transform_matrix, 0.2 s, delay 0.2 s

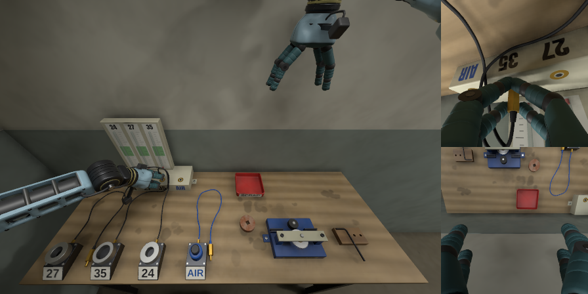R 532 -203 457, 0 0 -100, 0 100 0, 112, tips 19 -66 131, 19 66 131, -19 66 131, -19 -66 131. L 516 258 81, 55 -25 -80, 41 91 -1, 0, tips 18 1 130, 19 -8 132, -19 -13 131, -19 11 131. Base. Camera 138 0 582, 75 -1 -66, -1 -100 0
right matrix: -1.000 -0.001 -0.002 0.532 -0.001 1.000 -0.001 -0.203 0.002 -0.001 -1.000 0.457; gripper: 0.112; thumb: 0.019 -0.066 0.131; index: 0.019 0.066 0.131; middle: -0.019 0.066 0.131; ring: -0.019 -0.066 0.131
left matrix: -0.729 0.407 0.550 0.516 0.320 0.913 -0.251 0.258 -0.605 -0.007 -0.796 0.081; gripper: 0.000; thumb: 0.018 0.001 0.130; index: 0.019 -0.008 0.132; middle: -0.019 -0.013 0.131; ring: -0.019 0.011 0.131
base: 0.000 0.000 0.000

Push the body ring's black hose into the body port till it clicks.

right matrix: -1.000 -0.001 -0.003 0.532 -0.001 1.000 0.000 -0.203 0.003 0.000 -1.000 0.457
left matrix: -0.763 0.406 0.503 0.518 0.325 0.914 -0.244 0.258 -0.559 -0.023 -0.829 0.076; thumb: 0.019 -0.027 0.109; index: 0.019 0.035 0.095; middle: -0.019 0.029 0.098; ring: -0.019 -0.030 0.099
